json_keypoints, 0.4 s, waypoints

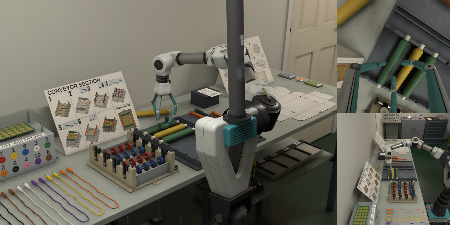R 690 -294 69, 0 0 -100, -100 1 0, 52, tips 0 -32 199, 28 16 199, -28 16 200. Base. Camera -913 1143 1033, 68 -62 -39, -68 -74 1
{"arm": {"points": [689.3, -293.7, 188.5, 725.8, -294.2, 68.6, 653.4, -293.2, 68.4], "thumb": [0.0, -32.3, 199.2], "index": [28.4, 16.3, 199.3], "middle": [-28.5, 16.3, 200.1]}, "base": [0.0, 0.0, 0.000]}

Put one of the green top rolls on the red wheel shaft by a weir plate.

{"arm": {"points": [690.4, -293.7, 157.2, 727.4, -293.9, 37.4, 654.6, -293.1, 37.0], "thumb": [0.0, -32.5, 199.3], "index": [28.8, 16.4, 199.3], "middle": [-28.9, 16.5, 200.0]}, "base": [0.0, -0.2, 0.000]}
